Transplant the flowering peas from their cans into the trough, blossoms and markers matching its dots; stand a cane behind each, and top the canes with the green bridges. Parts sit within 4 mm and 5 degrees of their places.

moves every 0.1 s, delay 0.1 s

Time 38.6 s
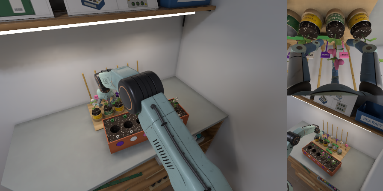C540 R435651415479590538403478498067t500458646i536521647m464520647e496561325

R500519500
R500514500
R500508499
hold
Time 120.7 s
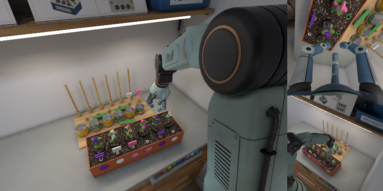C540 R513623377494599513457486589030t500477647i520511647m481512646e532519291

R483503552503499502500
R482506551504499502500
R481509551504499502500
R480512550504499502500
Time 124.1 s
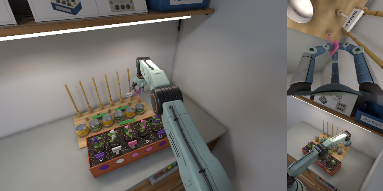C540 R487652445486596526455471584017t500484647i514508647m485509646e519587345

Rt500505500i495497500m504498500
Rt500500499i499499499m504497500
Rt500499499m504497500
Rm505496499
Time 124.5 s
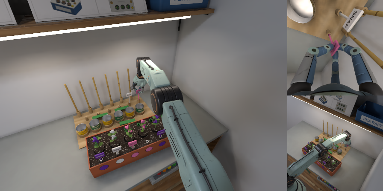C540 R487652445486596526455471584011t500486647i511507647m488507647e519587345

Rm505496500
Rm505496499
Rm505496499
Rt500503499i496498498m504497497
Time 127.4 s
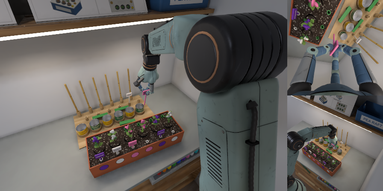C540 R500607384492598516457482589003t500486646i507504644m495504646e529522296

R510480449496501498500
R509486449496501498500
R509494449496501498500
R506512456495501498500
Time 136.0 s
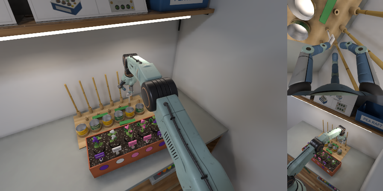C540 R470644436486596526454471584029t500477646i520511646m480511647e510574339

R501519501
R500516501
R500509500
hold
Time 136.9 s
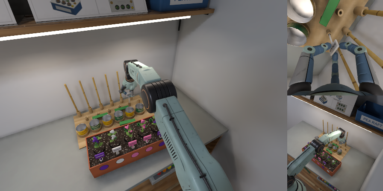C540 R470652436486596526455471584024t500481647i517510646m482510647e510577340

Rt500505500i496498500m505497500
Rt500505500i496497500m505497500
Rt500505500i496498500m505497500
Rt500499500i496497500m505497500
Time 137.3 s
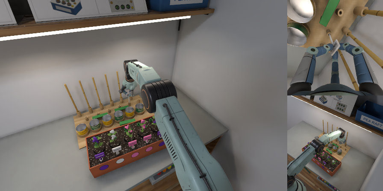C540 R470652436486596526455471584013t500486647i513508647m488507647e510577340

Rt500499499i495497499m506496499
Rt500499499i495496499m506496499
Ri495497500m506496499
Ri496497500m504497499
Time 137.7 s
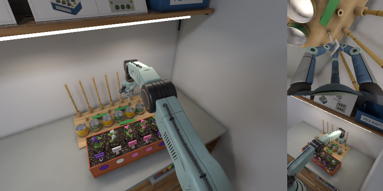C540 R470652436486596526455471584007t500485647i509506647m493505648e510577340

Ri495497500
Rt500504498i495497496m506496496
Rt500507497i492495494m510494494
Rt500510495i489493491m513492491
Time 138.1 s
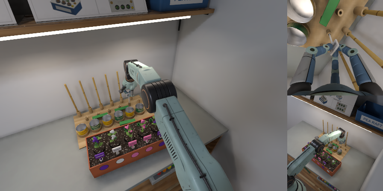C540 R470652436486596526455471584005t500484647i507504648m494504648e510577340

Rt500509496i489494493
Rt500509496
hold
hold
R500491500
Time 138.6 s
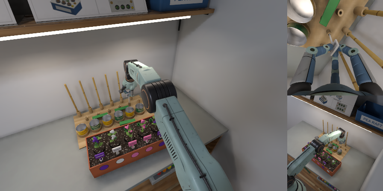C540 R470652436486596525455471584003t500485646i507504646m495503647e510577340

R501482501
R501474501
R501472500
R503470498499500500500
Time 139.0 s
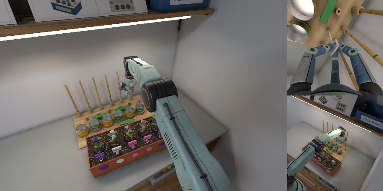C540 R471645436486596526455471584003t500485646i507504646m495503647e511576339

R507471493498500499500
R516471482498501499500
R525473470498501499500
R531474463498501499500
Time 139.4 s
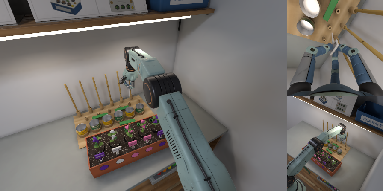C540 R474633432487596524455473585002t500485646i507503646m495503647e513566336

R532477461497501499500
R534478460497501498500
R534479460497501498500
R534479460496501498500
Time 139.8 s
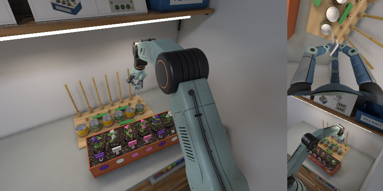C540 R488622416489597522456476586002t500485646i507503646m495503647e521541321

R534480461
R534480461497501499500
R534479460496501498500
R534479460496501498500
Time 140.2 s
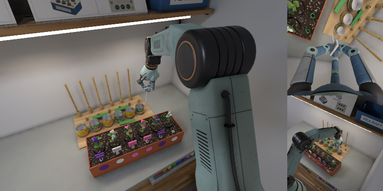C540 R503613399490598519457479588002t500485646i507503646m495503647e529527305

R533480462496501498500
R534480462496501498500
R534480461496501498500
R535485460496501498500
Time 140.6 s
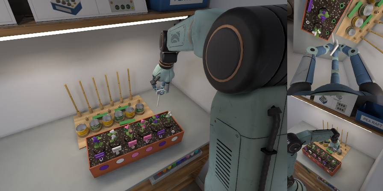C540 R519604381493599514457484589002t500485646i507503646m495503647e535518289

R536495462496501498500
R532513470496501498500
R526530479495502498500
R517542491496502498500
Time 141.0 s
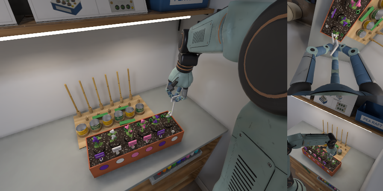C540 R534603365495599510458489590002t500485646i507503646m495503647e538514276

R511545499497501498500
R506537501
R503524501499500499500
R501511500
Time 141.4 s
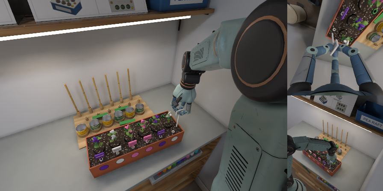C540 R539620363497600505460494591002t500485646i507503646m495503647e538516283

R500503500
hold
hold
hold
R494504498503500500500
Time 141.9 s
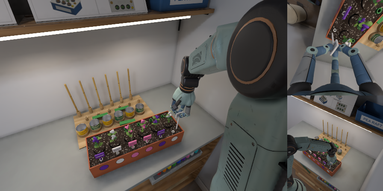C540 R539623363498600505460495591002t500485646i507503646m495503647e538516285

R489508496507501499500
R491511496506500499500
R496514497
R499516500501500500500
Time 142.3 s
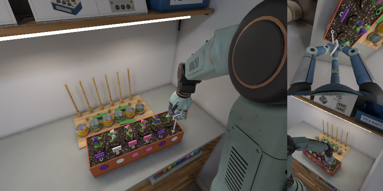C540 R536627362499599512460488591002t500485646i507503646m495503647e538515282

R500517501
R500522500
R499525499
R500526500
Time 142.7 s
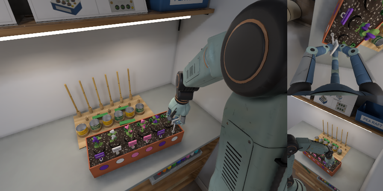C540 R536636362499599513460488591002t500485646i507503646m495503647e537517286

R500525500
R500520500
R500513499
R500506499
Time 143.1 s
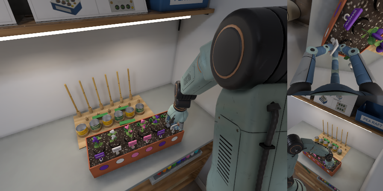C540 R536645361499599513460488591002t500485646i507503646m495503647e537519293

R500502500
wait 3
Rt500506497i494497495m507496495
Rt500501499i502502498m497502498
Rt500498500i507505500m491505500
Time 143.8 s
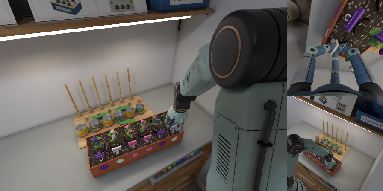C540 R536646361499599513460488591002t500485646i507503646m495503647e537520294

Ri507504501m491505500
Rt500498501i507503502m491504501
Ri503501501m496502501
hold
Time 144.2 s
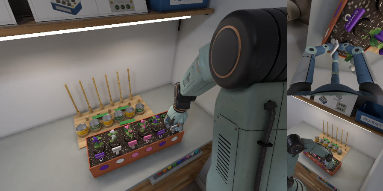C540 R536646361499599513460488591016t500483646i513508646m487508646e537520294

hold
hold
hold
hold
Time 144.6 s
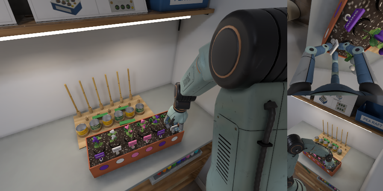C540 R536646361499599513460488591018t500483647i514508647m485509647e537520294

hold
hold
hold
R500491500t500489500i510506500m491505500
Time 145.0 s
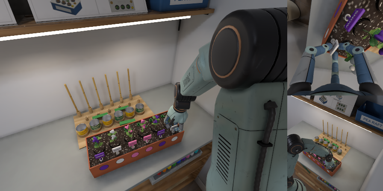C540 R536646361499599513460488591018t500483647i514508647m485509647e537520294

R500483501t500477500i521512500m480511500
R501481503501502500500t500467500i529517500m471517500
R501481507503504500500t500464499i533519500m467519500
R500476514506508501500t500468499i532518499m468518499
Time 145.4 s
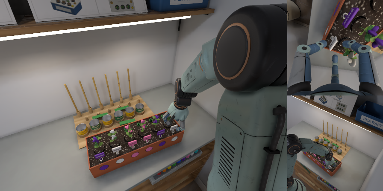C540 R536641362499599513461487591058t500461648i532518647m468518647e537518291

R497470521509512502500t500479499
R488468525510514504500t500487500
R479468529510513505500
R469473530509512506500i501501500m499501500
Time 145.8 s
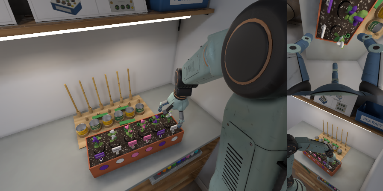C540 R534628371499597525477475594127t500429647i562535647m438535647e537516285

R462478529508511508500t500501499
R458489528505510508500
R456498529503510508500t500501500
R455508529501510508500
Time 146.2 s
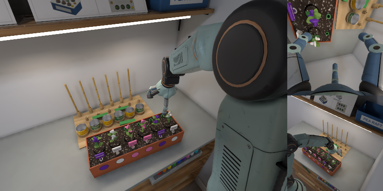C540 R518619384494593536497464593130t500427646i563536646m437536647e534517287

R456515528500509507500
R457521528499509507500
R458524527499509507500
R459526526499510507500
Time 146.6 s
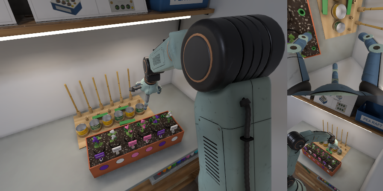C540 R499624396490593536514465593130t500427647i563536646m437536647e527524300

R459526526499511507500
R459526526499511507500
R460527526500510507500
R460528526501510508500
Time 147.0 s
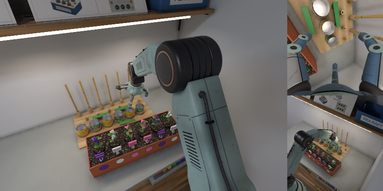C540 R480635407487592536533470590130t500427647i563536646m437536647e518536314

R460528526501512508500
R464528524501512508500
R468527522501511508500
R477520517501509507500
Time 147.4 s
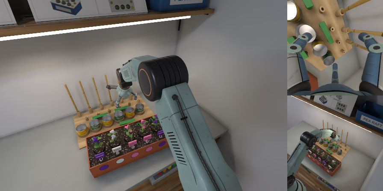C540 R463647418484591539551474582130t500427647i563536646m437536647e508551324

R484514512500507505500
R493507506
hold
R501500500
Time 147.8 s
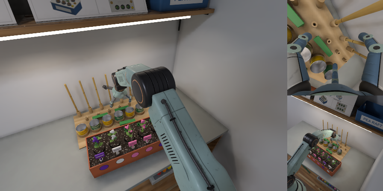C540 R455654423482590540561478576130t500427647i563536646m437536647e504560329

hold
hold
R502507501
R503514501501500500500
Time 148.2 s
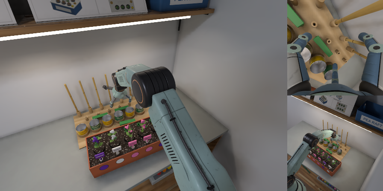C540 R455654424481589541561478576130t500427647i563536646m437536647e504560329

R502519502
R501520502
R500520503
R499518503
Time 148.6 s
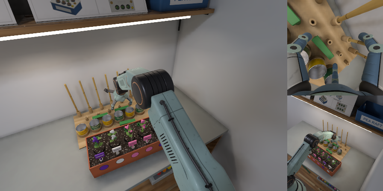C540 R456661424481589541561477576130t500427647i563536646m437536647e504563331

R499515502
R499510501
R500506500
R500502500
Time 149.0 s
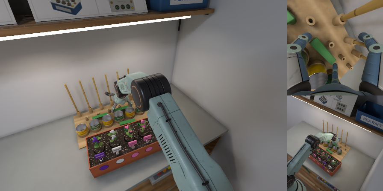C540 R456667425481589541561477576130t500427647i563536646m437536647e503568333

hold
hold
Rt500505500i494497500m505497500
Rt500511500i489494500m510494500
Rt500511500m510494500
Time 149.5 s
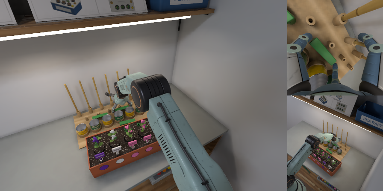C540 R456668425481589541561477576124t500430647i560535646m439535647e503568333

Rt500508500i495497500m504498500
Rt500496500
Rt500498501i495497501m507494501
Rt500500501i494496501m508493501
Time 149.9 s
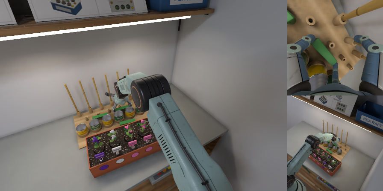C540 R456668425481589541561477576112t500434647i553531646m444534646e503568333

Rt500508500i491495500m509493500
Rt500510500i493496500
Ri495497500m506493500
Rt500507501m506491501
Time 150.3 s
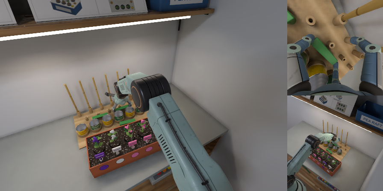C540 R456668425481589541561477576103t500435647i544526647m448533646e503568333

R500498500t500505501m505491501
R500491500t500504501i502501500m504492501
R500483500t500504500i503502500m503494500
R498477497t500503500i504502500m503495500
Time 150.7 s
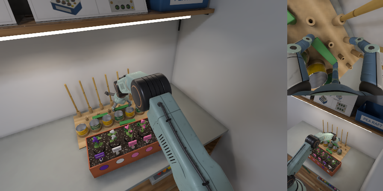C540 R456665425481589541561477576103t500434647i544525647m446532647e503567332

R494474492500499500500i504502500m503496500
R485474482t500503500m503496500
R477476471500499500500t500502500
R471479464t500503500
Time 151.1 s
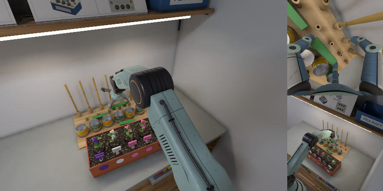C540 R451654419481589541560477577107t500433646i548527647m446532646e503560328

R470483462499499500500t500508501i496498500m506493501
R469488460499498500500t500509501i495497500m507492501
R470493458
R471500456500498500500t500506501
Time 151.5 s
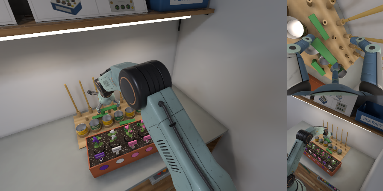C540 R438648402480589541558477578103t500435647i544525647m446532646e498550318

R472507455t500505501i501501500m505493501
R474513456500498500500t500504501i503502500m504494501
R477518458t500503500m503495500
R480522461499499500500i504502499m503496500
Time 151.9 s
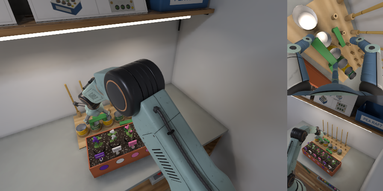C540 R427651383479589541556477579104t500434647i545526647m446532647e493546309

R483522465499499500500t500502500
R488517474
R492511483500499500500i502501500m503497500
R497506492t500504500i500500501m503496500
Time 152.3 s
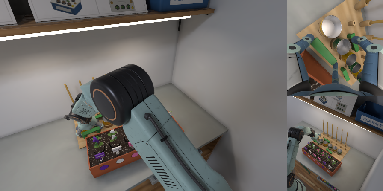C540 R420659369478589540555477580107t500433646i548527646m446532646e487547305

Rt500506501i498499501m504495501
Rt500508501i495497500m507493501
Rt500508501i494497500m508492501
hold
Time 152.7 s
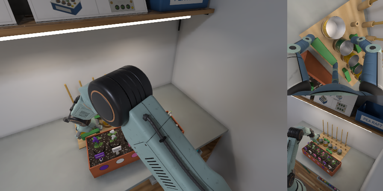C540 R420661368478589540555477581104t500435647i546526647m446532646e486547304

Rt500506501i499499500m507491501
Rt500504501i502501500m505492501
Ri503502500m504494501
R500501500t500503500i504503500m503496500
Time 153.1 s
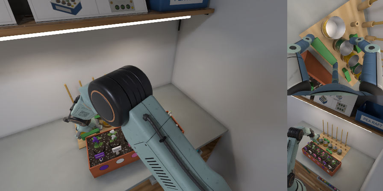C540 R420660368478589540555477581104t500434647i544525647m446532647e486547304

R500505500i504502500
R500509500t500503500m503497500
R500511500
R500512500t500505501i499500500m504495501
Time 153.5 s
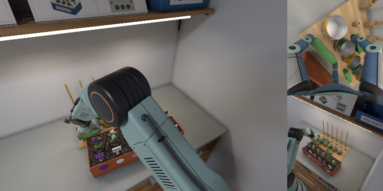C540 R420663368478589540555477581107t500433646i548527647m446532646e485548305

R500512500t500508501i496498500m507493501
R500510500i495497500m508492501
R500506500i495497500
Ri498499500
